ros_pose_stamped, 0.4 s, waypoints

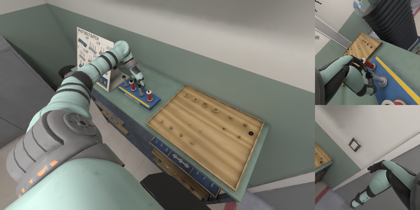R 406 -351 507, 0 0 -100, 100 0 0, 81, tips 13 -10 103, 18 89 104, 3 90 105. L 429 497 90, 1 0 -100, 3 100 0, 13, tips 15 -21 91, 15 -56 92, 6 -37 54. Base. Head 40 47. Camera 99 52 581, 45 44 -78, 64 -76 -6
right_pose: {position: {x: 0.4055, y: -0.3505, z: 0.5074}, orientation: {x: -0.707, y: -0.707, z: 0.001, w: 0.001}}
right_gripper: {position: 0.0806}
right_thumb: {thumb_x: 0.0126, thumb_y: -0.0104, thumb_z: 0.1033}
right_index: {index_x: 0.0178, index_y: 0.0890, index_z: 0.1043}
right_middle: {middle_x: 0.0034, middle_y: 0.0896, middle_z: 0.1053}
left_pose: {position: {x: 0.4292, y: 0.4966, z: 0.0899}, orientation: {x: 0.016, y: 1.000, z: 0.002, w: 0.005}}
left_gripper: {position: 0.0132}
left_thumb: {thumb_x: 0.0148, thumb_y: -0.0208, thumb_z: 0.0910}
left_index: {index_x: 0.0150, index_y: -0.0557, index_z: 0.0919}
left_middle: {middle_x: 0.0056, middle_y: -0.0374, middle_z: 0.0538}
base: {forward: 0.0000, left: 0.0000, turn_left: 0.000}
head: {pan: 0.701, tilt: 0.819}

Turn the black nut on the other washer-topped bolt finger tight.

right_pose: {position: {x: 0.4052, y: -0.3504, z: 0.5075}, orientation: {x: -0.707, y: -0.707, z: 0.001, w: 0.001}}
left_pose: {position: {x: 0.4299, y: 0.4978, z: 0.0900}, orientation: {x: -0.296, y: 0.955, z: 0.004, w: 0.001}}
left_gripper: {position: 0.0125}
left_thumb: {thumb_x: 0.0138, thumb_y: -0.0219, thumb_z: 0.0908}
left_index: {index_x: 0.0140, index_y: -0.0574, index_z: 0.0919}
left_middle: {middle_x: 0.0056, middle_y: -0.0364, middle_z: 0.0614}
base: {forward: 0.0001, left: -0.0002, turn_left: 0.000}
